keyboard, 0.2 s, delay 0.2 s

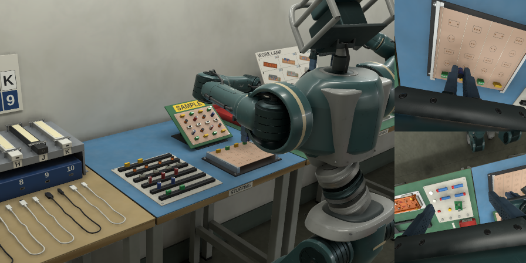R 467 422 1682, 0 100 0, -77 0 -64, 110. L 203 666 1642, 0 100 -1, -77 -1 -64, 12. Base. Camera 732, 1 37 93, 100 -3 0

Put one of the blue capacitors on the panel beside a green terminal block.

L> d3 f10 w3 x2
